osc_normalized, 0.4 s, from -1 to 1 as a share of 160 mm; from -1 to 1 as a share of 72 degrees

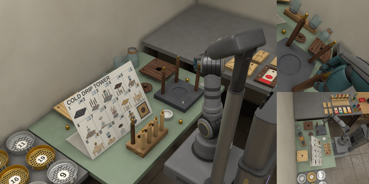R 325 -339 170, -1 1 -100, 98 -20 -1, 12, tips 11 27 104, 20 51 105, 4 51 104. Base. Camera -352 1017 1237, 48 -61 -63, -79 -62 -1

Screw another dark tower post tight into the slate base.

[0.003, -0.001, -0.001, -0.004, 0.002, -0.436, 1.00, -0.007, -0.071, 0.054, 0.004, 0.037, 0.025, 0.006, 0.034, 0.021, 0.000, 0.000, 0.000]
